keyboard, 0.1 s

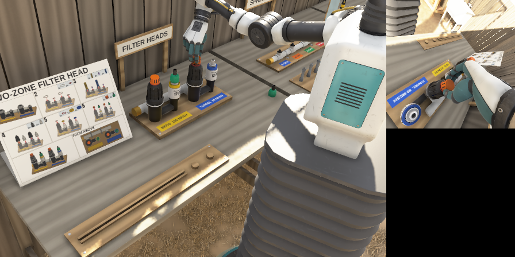R 64 770 1336, 0 100 0, -39 0 -92, 26, tips 16 26 124, 24 66 125, 6 67 125, -10 43 56, -22 41 51. Base. Camera 987, 4 65 76, 100 -6 0

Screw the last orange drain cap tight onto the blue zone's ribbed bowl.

> f1 e5 x15
